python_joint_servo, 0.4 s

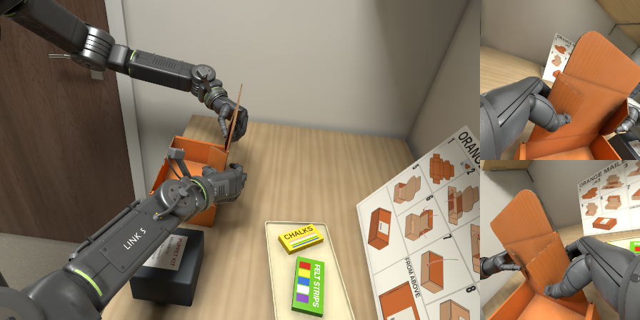R joints 32 40 -66 101 -12 -15 136, 514 -13 990, 14 92 -38, 99 -15 0, 39, tips 12 5 104, 18 56 105, 3 56 105, -10 56 102, -23 75 91. L joints 32 35 -41 71 120 -46 -9, 558 111 993, -24 -90 -37, -97 26 0, 3, tips 13 -23 104, 18 -39 104, 3 -38 104, -10 -39 100, -23 -43 91. Torso joints 863. Base. Camera 394 -565 1442, 21 77 -60, 97 -21 7
right.servo_j([0.551, 0.694, -1.159, 1.757, -0.207, -0.261, 2.374])
right.gripper.move(0.039)
right.move_thumb(0.012, 0.005, 0.104)
right.move_index(0.018, 0.056, 0.105)
right.move_middle(0.003, 0.056, 0.105)
right.move_ring(-0.010, 0.056, 0.102)
right.move_little(-0.023, 0.075, 0.091)
left.servo_j([0.563, 0.608, -0.716, 1.234, 2.099, -0.811, -0.153])
left.gripper.move(0.003)
left.move_thumb(0.013, -0.023, 0.104)
left.move_index(0.018, -0.039, 0.104)
left.move_middle(0.003, -0.038, 0.104)
left.move_ring(-0.010, -0.039, 0.100)
left.move_little(-0.023, -0.043, 0.091)
torso.move(0.863)
base.move(0.000, 0.000, 0.000)

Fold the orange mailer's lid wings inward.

right.servo_j([0.430, 0.622, -1.047, 1.804, -0.303, -0.432, 2.382])
right.gripper.move(0.030)
right.move_thumb(0.013, 0.007, 0.105)
right.move_index(0.018, 0.048, 0.105)
right.move_middle(0.003, 0.048, 0.105)
right.move_ring(-0.010, 0.046, 0.103)
left.servo_j([0.562, 0.606, -0.717, 1.235, 2.096, -0.807, -0.154])
left.gripper.move(0.001)
left.move_thumb(0.013, -0.052, 0.091)
left.move_index(0.016, -0.024, 0.097)
left.move_middle(0.006, -0.024, 0.093)
left.move_ring(-0.010, -0.038, 0.100)
left.move_little(-0.023, -0.044, 0.091)
